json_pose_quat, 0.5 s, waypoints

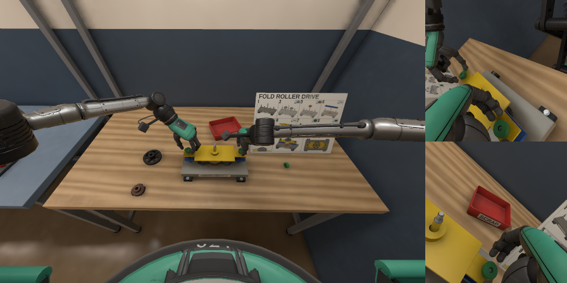R 462 -123 141, -1 -2 -100, 100 4 -1, 36, tips 15 22 124, 24 72 126, 7 72 125, -10 40 65, -21 40 58. L 464 107 138, 0 1 -100, 32 95 1, 35, tips 15 -22 125, 24 -72 126, 6 -72 126, -10 -40 65, -21 -39 58. Base. Head 0 47. Camera 90 0 606, 66 0 -75, 0 -100 0
{"right": {"position": [0.462, -0.123, 0.141], "rotation": [0.001, 0.691, 0.723, -0.011], "gripper": 0.036, "thumb": [0.015, 0.022, 0.124], "index": [0.024, 0.072, 0.126], "middle": [0.007, 0.072, 0.125], "ring": [-0.010, 0.040, 0.065], "little": [-0.021, 0.040, 0.058]}, "left": {"position": [0.464, 0.107, 0.138], "rotation": [0.003, -0.162, -0.987, -0.007], "gripper": 0.035, "thumb": [0.015, -0.022, 0.125], "index": [0.024, -0.072, 0.126], "middle": [0.006, -0.072, 0.126], "ring": [-0.010, -0.040, 0.065], "little": [-0.021, -0.039, 0.058]}, "base": [0.000, 0.000, 0.000], "head": [0.001, 0.821]}

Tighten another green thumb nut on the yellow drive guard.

{"right": {"position": [0.462, -0.125, 0.141], "rotation": [-0.001, 0.360, 0.933, -0.006], "middle": [0.007, 0.073, 0.126], "ring": [-0.010, 0.040, 0.066], "little": [-0.021, 0.039, 0.059]}, "left": {"position": [0.465, 0.108, 0.139], "rotation": [-0.001, 0.232, -0.973, -0.004], "middle": [0.006, -0.072, 0.125], "ring": [-0.010, -0.040, 0.066], "little": [-0.021, -0.039, 0.060]}, "head": [0.001, 0.819]}
